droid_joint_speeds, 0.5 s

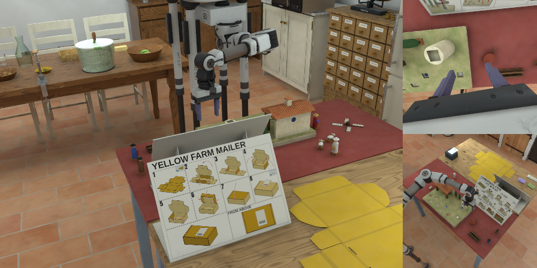R joints -6 104 94 84 76 88 -83, 707 -338 168, 0 0 -100, 11 -99 0, 70. Torso joints 632. Base. Camera 2069 -923 847, -82 33 -46, 40 92 -5

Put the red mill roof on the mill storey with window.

[0.34, -0.20, 0.17, -0.14, 0.16, -0.17, -0.03, 0.36, 0.000, 0.000, 0.000, 0.000]
